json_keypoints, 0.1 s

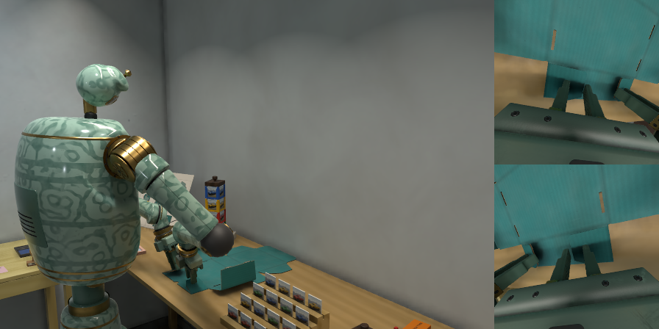R 333 -98 794, 25 26 -93, -15 -94 -30, 24. L 350 20 797, 16 -30 -94, -14 -95 28, 27. Base. Camera -571 -1319 1459, 69 71 -17, 72 -70 -1
{"right": {"points": [302.5, -128.6, 906.2, 336.2, -77.0, 800.9, 329.5, -118.9, 787.6]}, "left": {"points": [331.1, 56.4, 909.4, 346.7, -2.0, 803.1, 353.3, 42.5, 790.0]}, "base": [0.0, 0.0, 0.000]}

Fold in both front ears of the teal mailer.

{"right": {"points": [302.3, -127.6, 899.3, 336.4, -74.7, 794.8, 329.8, -116.4, 781.0]}, "left": {"points": [330.7, 56.7, 898.8, 346.4, -2.1, 793.0, 352.7, 40.2, 779.9]}}
